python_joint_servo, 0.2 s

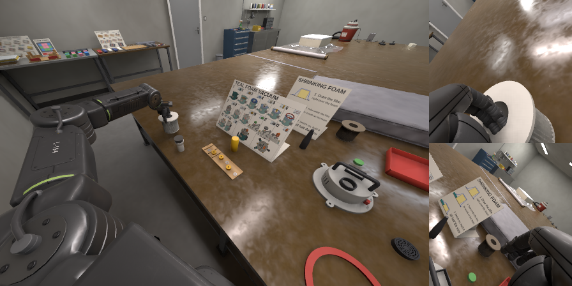R joints 139 75 -120 105 90 -54 21, 546 -345 353, 25 5 -97, 95 20 26, 81, tips 13 -10 103, 18 89 104, 3 90 105, -11 90 102, -24 88 86. L joints 95 72 -104 68 76 -52 33, 564 580 137, -3 -2 -100, -86 -50 4, 27, tips 13 -19 104, 19 -59 105, 5 -58 105, -8 -35 48, -18 -35 43. Torso joints 752. Base. Head 29 43. Camera 126 41 567, 64 36 -68, 49 -87 0
right.servo_j([2.421, 1.301, -2.089, 1.833, 1.563, -0.946, 0.362])
right.gripper.move(0.081)
right.move_thumb(0.013, -0.010, 0.103)
right.move_index(0.018, 0.089, 0.104)
right.move_middle(0.003, 0.090, 0.105)
right.move_ring(-0.011, 0.090, 0.102)
right.move_little(-0.024, 0.088, 0.086)
left.servo_j([1.663, 1.259, -1.816, 1.191, 1.333, -0.900, 0.583])
left.gripper.move(0.027)
left.move_thumb(0.013, -0.019, 0.104)
left.move_index(0.019, -0.059, 0.105)
left.move_middle(0.005, -0.058, 0.105)
left.move_ring(-0.008, -0.035, 0.048)
left.move_little(-0.018, -0.035, 0.043)
torso.move(0.752)
base.move(0.000, 0.000, 0.000)
head.move(0.513, 0.751)

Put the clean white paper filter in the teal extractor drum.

right.servo_j([2.421, 1.305, -2.090, 1.836, 1.561, -0.945, 0.362])
right.move_middle(0.003, 0.089, 0.105)
left.servo_j([1.769, 1.306, -1.835, 1.371, 1.292, -0.982, 0.621])
left.gripper.move(0.012)
left.move_thumb(0.014, -0.034, 0.100)
left.move_index(0.019, -0.052, 0.103)
left.move_middle(0.005, -0.051, 0.102)
left.move_ring(-0.008, -0.034, 0.048)
left.move_little(-0.018, -0.034, 0.044)
torso.move(0.753)
